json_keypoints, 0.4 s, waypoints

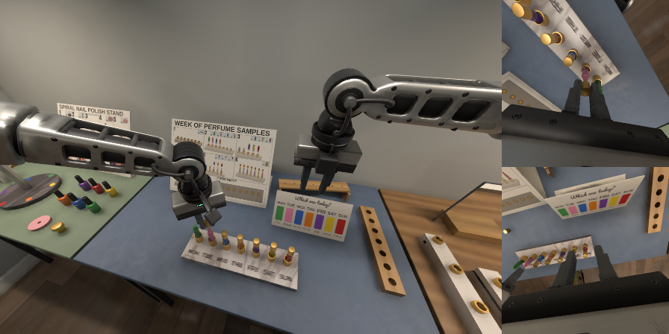R 368 -200 260, 0 0 -100, -38 -92 0, 32. L 388 64 144, 0 0 -100, -22 98 0, 15. Base. Camera 124 -13 548, 76 -12 -64, -16 -99 0
{"right": {"points": [367.5, -199.8, 379.7, 377.7, -175.4, 259.8, 357.7, -223.7, 259.6]}, "left": {"points": [387.3, 64.3, 263.6, 383.9, 81.0, 143.5, 391.5, 46.6, 143.7]}, "base": [0.0, 0.0, 0.000]}

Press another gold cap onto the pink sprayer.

{"right": {"points": [367.7, -199.6, 379.7, 377.9, -175.3, 259.8, 357.9, -223.7, 259.7]}, "left": {"points": [386.7, 65.3, 259.6, 384.7, 74.9, 139.5, 389.1, 55.0, 139.6]}, "base": [-0.1, 0.0, 0.000]}
